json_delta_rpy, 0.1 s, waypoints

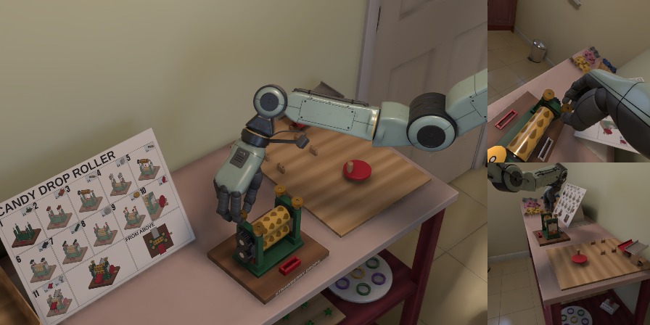R 607 438 172, 0 0 -100, -5 100 0, 17, tips 19 39 148, 31 75 150, 7 73 149, -13 50 70. Base. Camera -197 1321 1358, 51 -56 -66, -74 -67 0

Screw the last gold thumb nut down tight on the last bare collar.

{"arm": {"position": {"x": -0.2, "y": 1.1, "z": 0.6}, "rotation": {"roll": -0.2, "pitch": -0.5, "yaw": -9.3}, "grip": 0.02, "thumb": {"thumb_x": 3.1, "thumb_y": 23.0, "thumb_z": -8.0}, "index": {"index_x": -2.7, "index_y": -12.0, "index_z": -3.9}, "middle": {"middle_x": 0.0, "middle_y": -9.7, "middle_z": -4.1}, "ring": {"ring_x": 0.0, "ring_y": 0.5, "ring_z": -1.1}}, "base": {"forward": -0.1, "left": 0.0, "turn_left": 0.1}}
